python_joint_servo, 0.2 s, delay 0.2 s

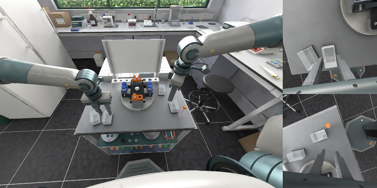R joints 120 48 -116 133 -77 75 24, 446 -224 197, 0 0 -100, -81 58 0, 32. L joints 102 39 -112 131 -93 73 -94, 453 163 97, 1 0 -100, -8 -100 0, 45. Torso joints 727. Base. Camera 133 -11 600, 66 -9 -75, -14 -99 0
right.servo_j([2.101, 0.839, -2.019, 2.316, -1.344, 1.310, 0.417])
right.gripper.move(0.032)
left.servo_j([1.781, 0.684, -1.948, 2.286, -1.615, 1.279, -1.642])
left.gripper.move(0.045)
torso.move(0.727)
base.move(0.000, 0.000, 0.000)

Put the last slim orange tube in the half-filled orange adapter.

right.servo_j([2.121, 1.073, -2.094, 2.404, -1.424, 1.371, 0.298])
left.servo_j([1.781, 0.683, -1.948, 2.284, -1.615, 1.280, -1.643])
